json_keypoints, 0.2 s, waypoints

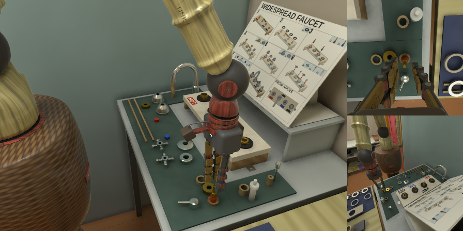R 548 -125 86, 0 0 -100, 23 -97 0, 27. Camera 398 -597 599, 8 83 -55, 100 -10 -1
{"arm": {"points": [548.2, -125.3, 205.5, 542.5, -101.7, 85.7, 553.6, -147.7, 85.4]}}

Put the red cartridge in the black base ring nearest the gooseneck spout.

{"arm": {"points": [548.6, -124.9, 182.1, 543.0, -101.4, 62.2, 554.2, -147.4, 62.0]}}
